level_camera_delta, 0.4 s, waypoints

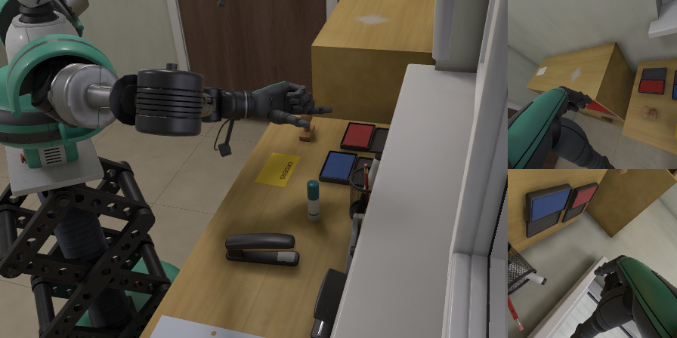R 77 570 937, 87 1 -48, 47 24 85, 71, tips 15 -12 123, 15 103 125, 6 43 74, -10 41 66, -22 39 59. L -58 401 1219, 0 100 0, -91 0 -42, 96, tips 15 12 123, 21 -106 124, 4 -106 125, -13 -107 122, -28 -104 102. Camera 775, -6 59 80, 100 9 0

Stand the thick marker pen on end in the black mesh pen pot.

done
